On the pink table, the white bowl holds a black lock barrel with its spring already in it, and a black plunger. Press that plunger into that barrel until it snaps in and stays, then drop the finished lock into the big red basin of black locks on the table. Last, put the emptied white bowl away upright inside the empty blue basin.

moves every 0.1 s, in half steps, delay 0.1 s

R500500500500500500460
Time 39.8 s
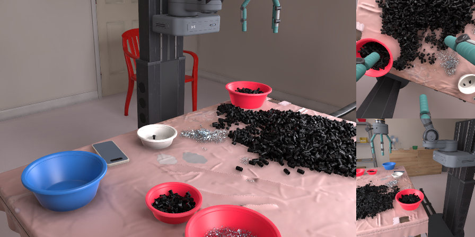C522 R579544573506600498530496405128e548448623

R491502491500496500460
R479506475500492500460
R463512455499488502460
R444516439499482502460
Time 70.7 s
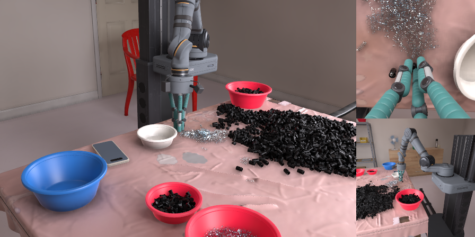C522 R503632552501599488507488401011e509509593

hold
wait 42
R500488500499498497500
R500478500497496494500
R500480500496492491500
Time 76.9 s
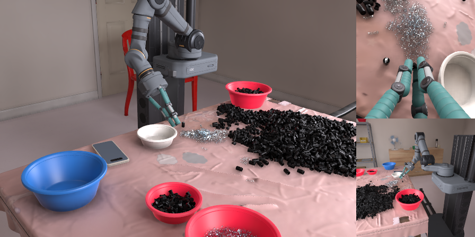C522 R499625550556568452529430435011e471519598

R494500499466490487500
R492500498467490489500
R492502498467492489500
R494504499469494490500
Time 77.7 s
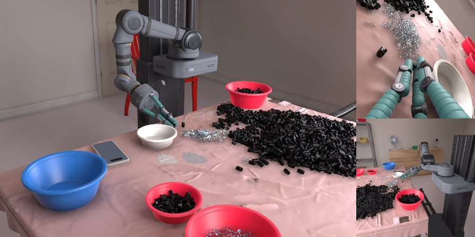C522 R497628549568534435522406474011e451544601

R500512500488500498500
R500506500494500499500
R500502500
hold
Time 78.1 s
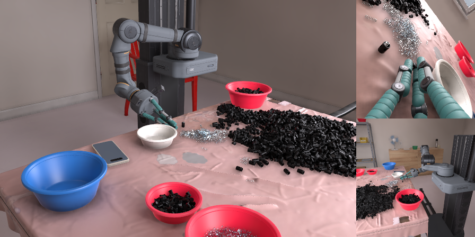C522 R496629549568529433521404480011e449549601

hold
hold
R500504500
R500508500
R500510500
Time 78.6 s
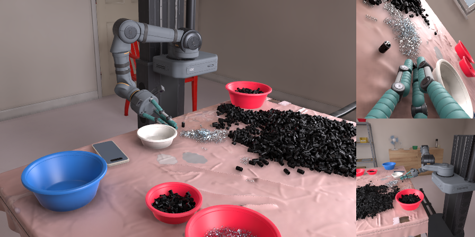C522 R497630549568529433521404480011e449549601

R501508498
hold
R501506498500500500511
hold
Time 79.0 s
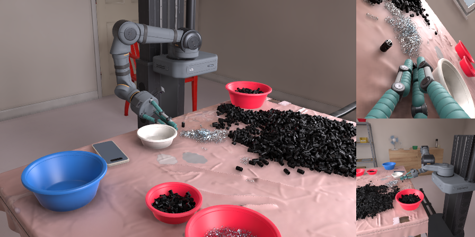C522 R497631549568528433520404480012e448551601

hold
R503506499
hold
hold
R495488504
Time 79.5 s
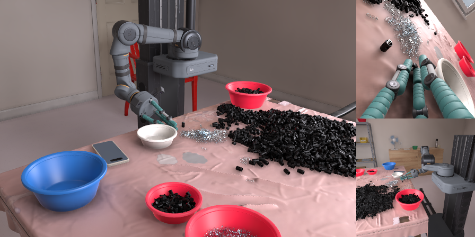C522 R496630550568527432520404481021e448551601

R490474510505500503500
R491470509512500507500
R498480504520496509500
R504486497528496511500
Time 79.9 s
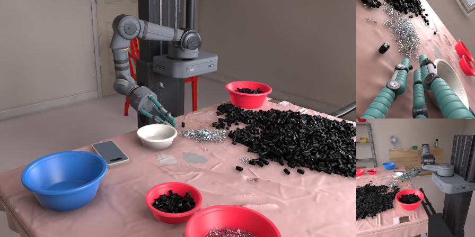C522 R495626551568532434522405477022e449544603

R506488497535496512500
R506488497535496512500
R506490497534496513500
R505492496534498516500
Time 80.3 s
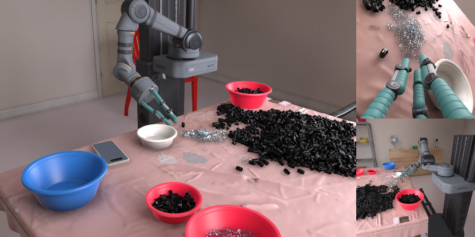C522 R496623551566555448532417454022e463525599

R505494496534502518500
R505496496530504520500
R502500496529506522500
R502500496528508524500
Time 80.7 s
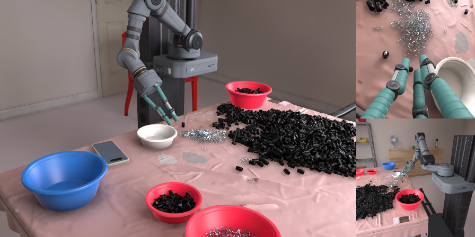C522 R497622550556574463542436435022e477514598

R502500496527508526500
R502500496527508526500
R502500496525508525500
R502500496524508524500
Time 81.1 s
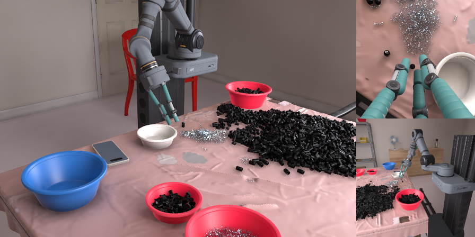C522 R498622549539589477548459422022e489509596

R502502496521508525500
R501504498520508526500
R501506498519508528500
R501510498517508527500
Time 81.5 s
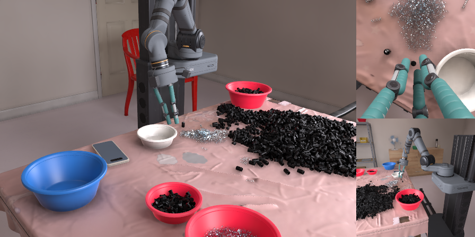C522 R498623549523597488549478416022e497508595

R501514498515508526500
R499512497511506522500
R500508500508504515500
R499504502504504509500
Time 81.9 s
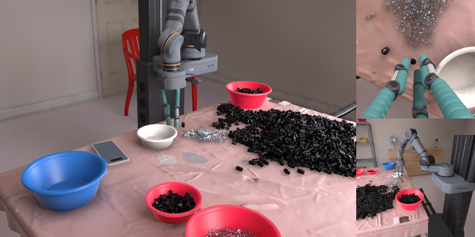C522 R498625548503600499547498412022e506511590

hold
hold
hold
R500508504
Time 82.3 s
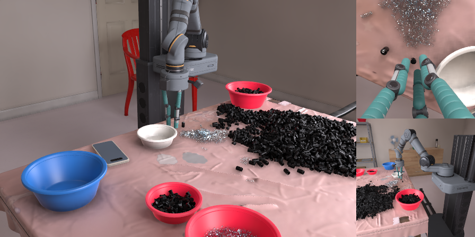C522 R497625548500600500546500411022e507511590

R500514509
R501518507
R501518503
R500514500
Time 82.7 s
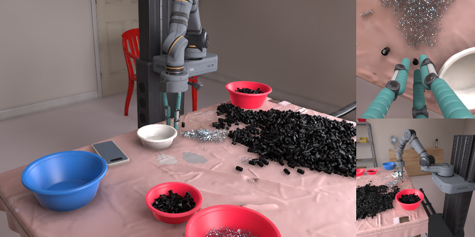C522 R497628550500600500546500411022e507512590

R500508500
hold
hold
R500500500500500500478
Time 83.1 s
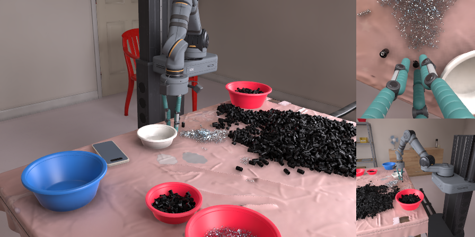C522 R497630550500600500546500411022e507513589

hold
hold
hold
hold
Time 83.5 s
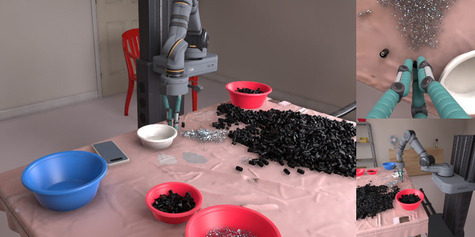C522 R497630550500600500546500411011e507513589

hold
hold
hold
R500482500500492500500
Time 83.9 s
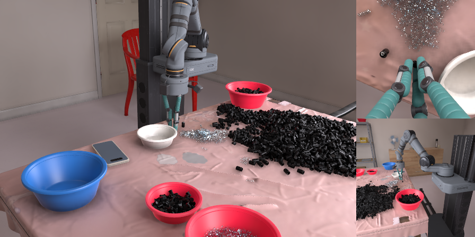C522 R497630550500600500546500411011e507513589

R502464501500484500500
R507462508500478500500
R512474516500472500500
R517488523502468501500
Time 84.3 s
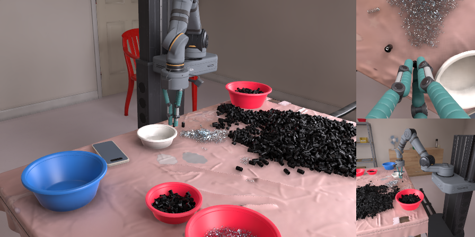C522 R498624551500600500557500418010e508508593

R521496525502466501500
R521500525500466500500
R520502526501468498500
R520500526503468499500
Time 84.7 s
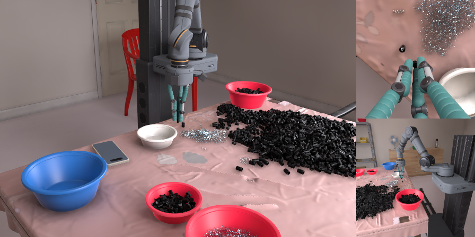C522 R503623556500600499576500435010e511505597

R520500526502468501500
R516500520500474500500
R512500516501482498500
R505500507501490498500
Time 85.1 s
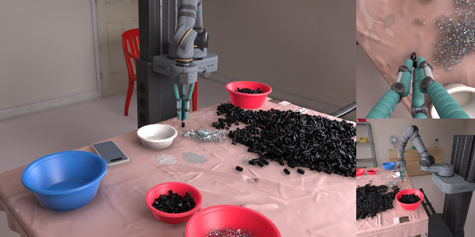C522 R506623561500600500588500452010e513503599

hold
hold
R500504500
R500510500
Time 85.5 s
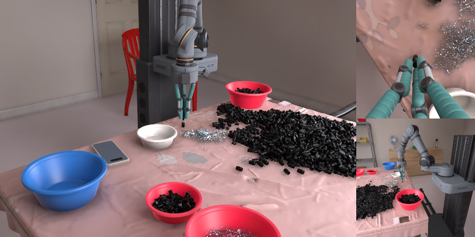C522 R507623562500600500589500455010e513504599

R500510500
R500508500
R500506500499500502500
R500506500
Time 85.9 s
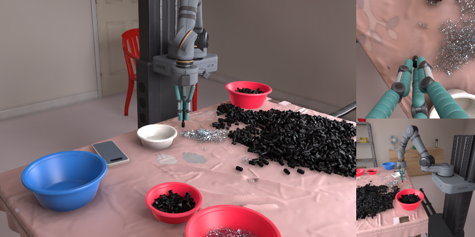C522 R507625562500600500589500455010e513504598

R499506502
R499506502
R500506500
R500508500
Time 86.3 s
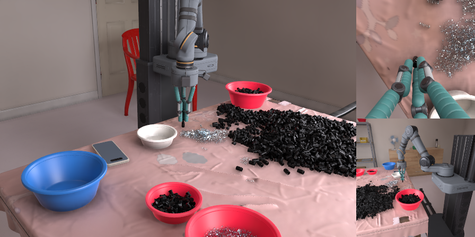C522 R507626562500600500589500455010e513505597

hold
hold
hold
R502506501
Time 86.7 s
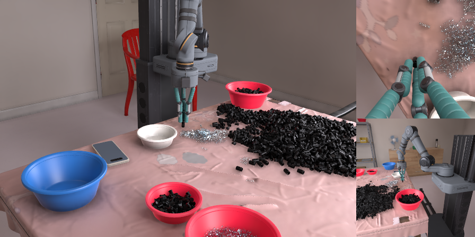C522 R507626562500600500589500455010e513505597

R502510501
R500510500
R500512500
R500516500
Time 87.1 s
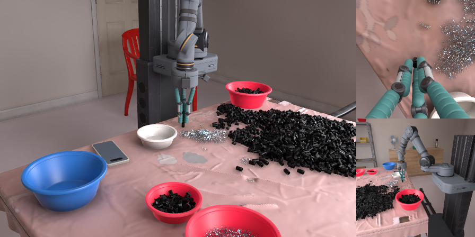C522 R507627562499600499589500455010e513505596

R500518500
hold
hold
R500508500
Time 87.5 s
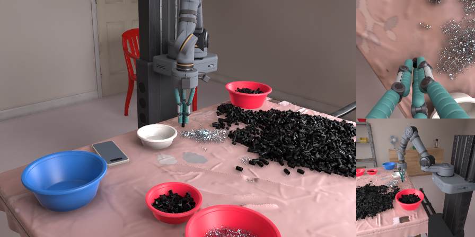C522 R507628562500600499589500455010e513506596

R502500501
R500490500
R500480500
R500474500
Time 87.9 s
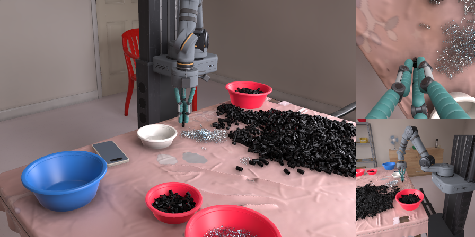C522 R507625562500600500589500455010e513505598

R500474500
R500484500
hold
hold
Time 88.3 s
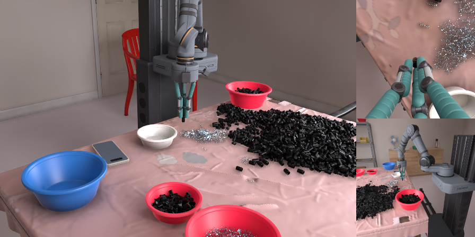C522 R507622562500600500589500455010e513503600

hold
hold
R510480503499500493500
R522460510500500484500
R535448519500500475500
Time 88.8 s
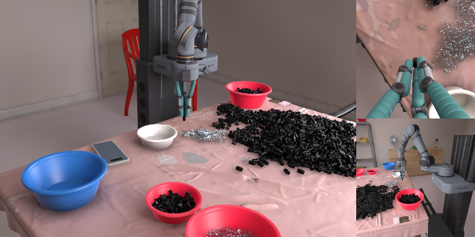C522 R509618563505600499589495455010e512501603

R546448524499498468500
R556458527499496463500
R560470532503494461500
R566476538504494459500
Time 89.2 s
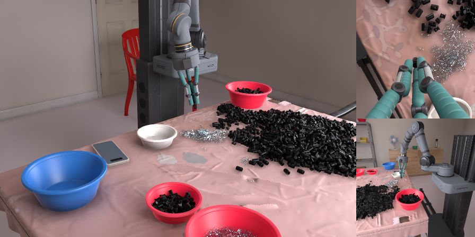C522 R520608569529596499586474457010e509497611

R570480542505494457500
R581480552507494461500
R590482561512492465500
R592484570516490474500
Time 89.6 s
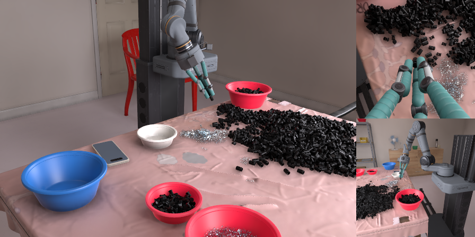C522 R537604579554584506578453459010e507496612

R589488575517488482500
R585490579516488488500
R582492580515490492500
R575496581514490499500
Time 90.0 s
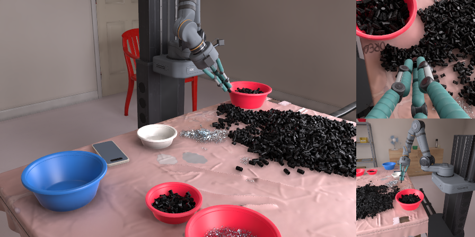C522 R555602596560577520577451459010e515495614

R566496576512492502500
R563500577510492503500e560496537
R561504576509492505500e572502539
R558516574509490505500e572506531
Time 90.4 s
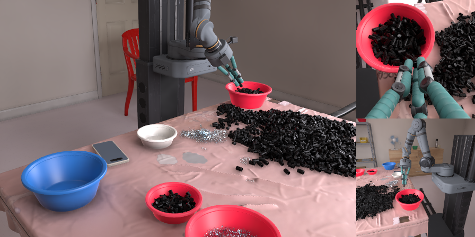C522 R568601611558577528580454460010e524494620

R548526567507492504500e560512519
R534530555505494503500e545514508
R524528540503496504500e530512503
R515520524e518510500
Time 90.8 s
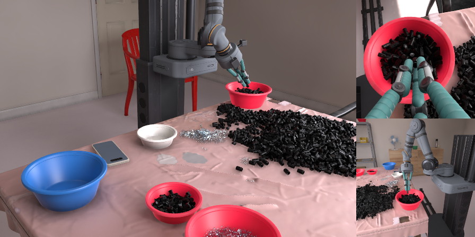C522 R578608625554577535583459462011e538497624

hold
hold
hold
R500500500
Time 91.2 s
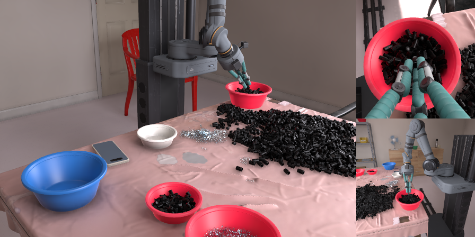C522 R578609626554577535583459463011e539498625

R500500500502500501513
hold
hold
hold
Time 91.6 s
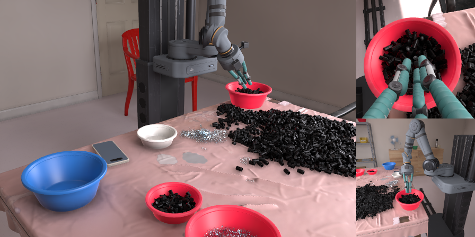C522 R578609626553577536583460462024e539498624

hold
hold
hold
hold
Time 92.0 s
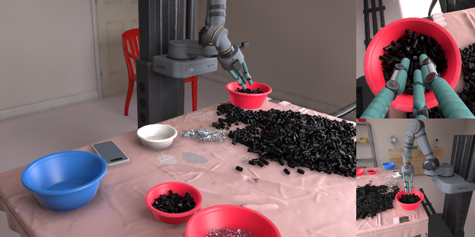C522 R578609626553577536583460462024e539498624

hold
hold
R489488487498500499506
R475476471498500499538e488494514
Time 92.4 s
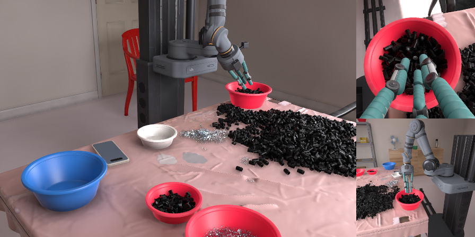C522 R577608625553577535583459463024e538497625

R459472449491502500500e484496521
R447476433484504500500e480496521
R440486418473508499500e474496515
R435496409467510498500
